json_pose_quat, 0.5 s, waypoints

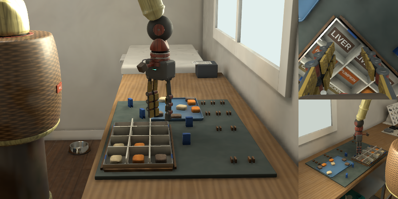R 557 -59 84, 0 -1 -100, 76 -65 1, 52. Camera 583 -1283 487, -5 96 -28, 100 5 -2
{"arm": {"position": [0.557, -0.059, 0.084], "rotation": [0.005, 0.909, 0.416, -0.004], "gripper": 0.052}}

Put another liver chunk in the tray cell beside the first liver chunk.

{"arm": {"position": [0.601, 0.055, 0.082], "rotation": [0.002, 0.750, 0.662, -0.001]}}
